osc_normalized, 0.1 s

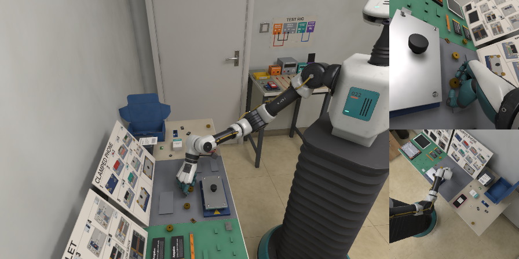R 485 -457 1, 0 0 -100, 94 34 0, 23, tips 16 21 107, 17 73 108, 6 44 75, -10 40 67, -22 39 60. Base. Camera 991 143 839, -57 -62 -54, -71 70 -4

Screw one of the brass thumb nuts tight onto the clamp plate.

[0.000, 0.000, 0.000, 0.000, 0.000, 0.000, 0.73, 0.000, 0.000, 0.000, 0.000, 0.000, 0.000, 0.000, 0.000, 0.000, 0.000, 0.000, 0.000, 0.000, 0.000, 0.000, 0.000, 0.000, 0.000]
